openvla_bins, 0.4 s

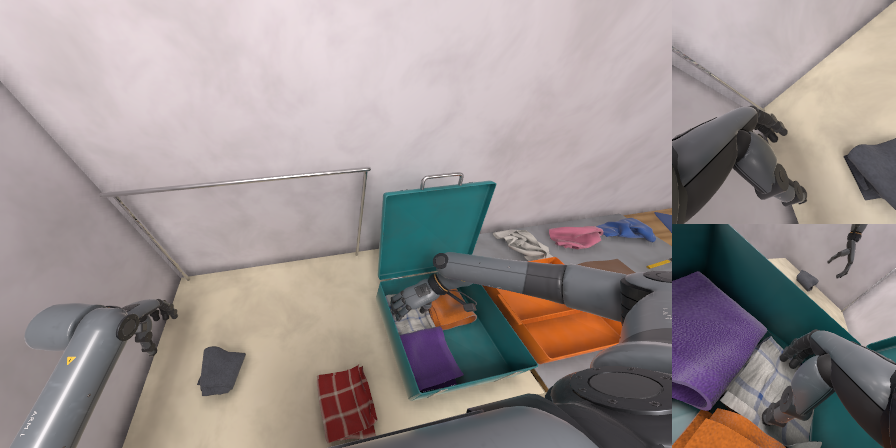R 245 294 744, -2 71 71, -98 11 -14, 73, tips 16 1 124, 27 90 126, 6 90 125, -16 88 121. L -451 277 578, 4 83 55, 18 54 -82, 80, tips 17 2 123, 28 -94 125, 6 -95 124, -17 -94 121. Base. Head -10 45. Camera 756, 0 -71 -71

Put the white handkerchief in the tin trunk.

128 126 126 128 128 128 181 128 125 128 128 128 128 128 127 128 128 126 128 128 128 128 128 128 128 211 128 128 128 128 128 128 128 128 128 128 128 128 128 128 128 128 128
